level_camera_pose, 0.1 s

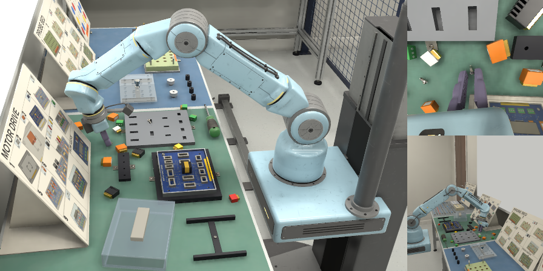R -250 837 1248, 25 96 10, 36 0 -93, 14. Base. Camera 852, 2 54 84, 100 -4 0
R437709562525596510536500407014 B500500500

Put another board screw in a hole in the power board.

R437710562
